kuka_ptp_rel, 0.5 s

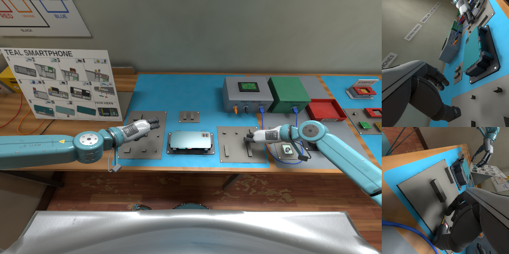R joints 13 50 -25 97 85 -50 -92, 438 -275 2, 40 3 -91, 1 100 4, 13, tips 17 27 106, 17 67 108, 6 43 74. L joints 68 63 -108 122 -29 -27 71, 439 165 79, 50 -9 -86, -46 81 -36, 51, tips 15 -14 125, 21 -80 125, 4 -80 126. Torso joints 306. Base. Head 0 58. Camera 138 0 587, 53 0 -85, 0 -100 0

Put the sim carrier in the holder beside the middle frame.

R: PTP_REL {A1 2.25, A2 -0.28, A3 -1.02, A4 -1.27, A5 0.19, A6 -2.99, A7 2.09}
R: GRIP(13.6)
R: SET_thumb({thumb_x -0.2, thumb_y -1.1, thumb_z -0.2})
L: GRIP(50.3)
